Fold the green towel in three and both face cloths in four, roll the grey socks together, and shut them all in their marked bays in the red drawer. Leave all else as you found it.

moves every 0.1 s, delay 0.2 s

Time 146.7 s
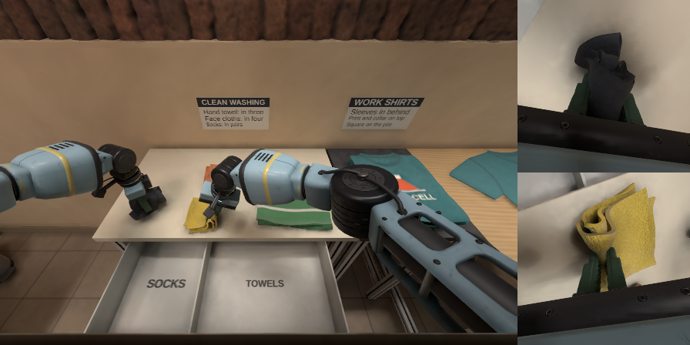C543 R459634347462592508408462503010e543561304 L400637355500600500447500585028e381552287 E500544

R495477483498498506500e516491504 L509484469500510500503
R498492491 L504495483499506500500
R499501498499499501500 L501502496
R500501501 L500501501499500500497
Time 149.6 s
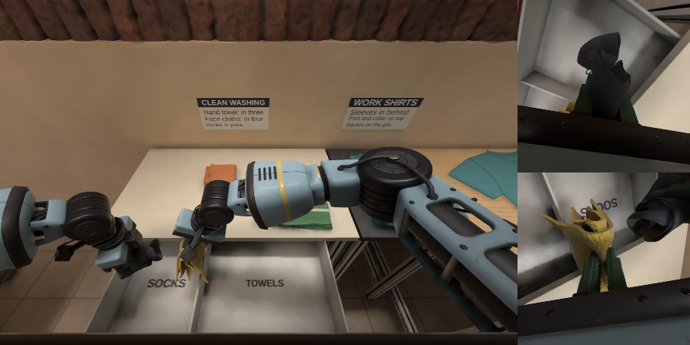C543 R451628313450587500413450500010e552557307 L416635306500600500472500596022e362548262 E500544

L499500500
L499501501
hold
L500500500
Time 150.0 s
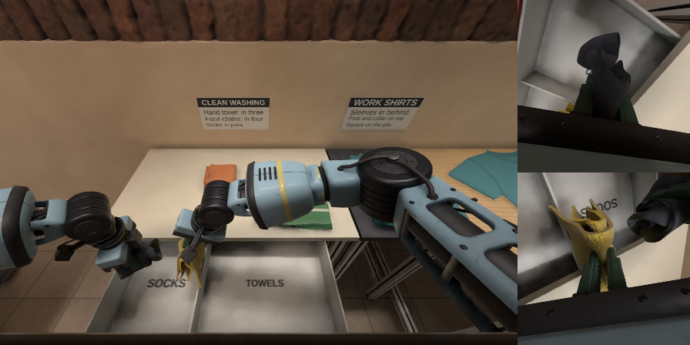C543 R451628313450587500413450500010e552557307 L416635306500600500472500596022e362548263 E500544

hold
hold
hold
hold
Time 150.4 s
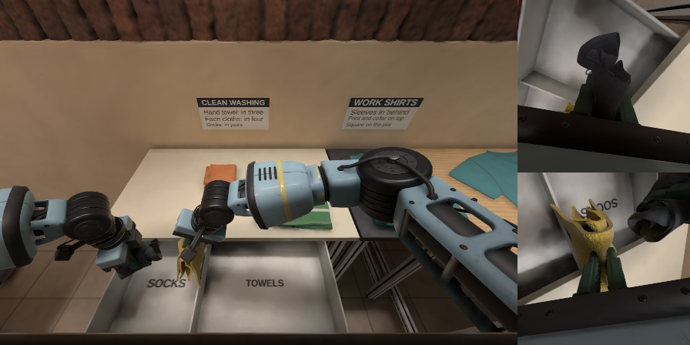C543 R451628313450587500413450500010e552557307 L416635307500600500472500596022e362548263 E500544

hold
hold
hold
hold
